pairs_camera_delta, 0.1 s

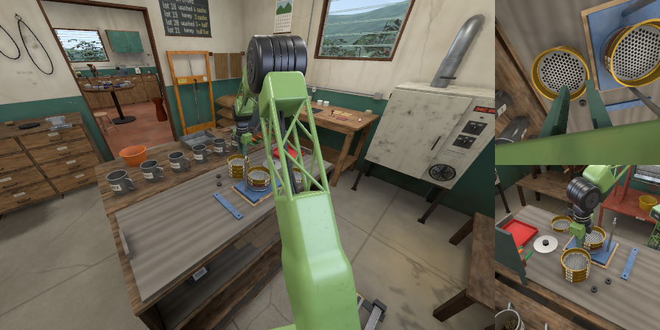R -28 -61 1021, 0 84 55, 65 42 -63, 28. Base. Head -10 33. Camera 681, 0 -84 -54

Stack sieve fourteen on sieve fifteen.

position x=+29 y=+30 z=-22 rotation rx=-0.3 ry=+0.1 rz=+0.0 | base forward=+0 left=+0 turn_left=+0.0
